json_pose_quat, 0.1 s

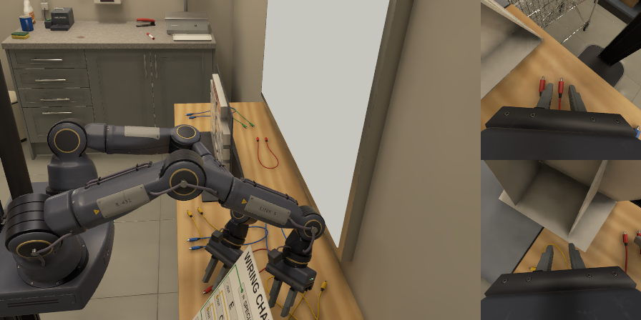R 600 -293 114, -30 -30 -90, -62 78 -5, 30. L 453 -116 29, -46 -35 -82, -61 80 0, 31. Base. Camera 368 -977 950, 15 85 -51, 99 -15 4
{"right": {"position": [0.600, -0.293, 0.114], "rotation": [0.196, 0.318, -0.923, 0.095], "gripper": 0.030}, "left": {"position": [0.453, -0.116, 0.029], "rotation": [0.285, 0.305, -0.904, 0.096], "gripper": 0.031}, "base": [0.000, 0.000, 0.000]}

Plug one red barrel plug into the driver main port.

{"left": {"position": [0.450, -0.118, 0.018], "gripper": 0.000}}
